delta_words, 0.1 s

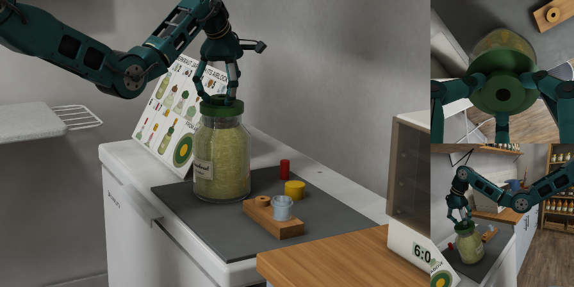R 13 409 1617, 0 100 0, -56 0 -83, 48, tips 0 -32 151, 28 16 151, -28 16 151. Base. Camera 663, 0 31 95, 100 1 0

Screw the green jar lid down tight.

R down 1 ccw 6 open 1t500500500i501501500m499500500 B500500500
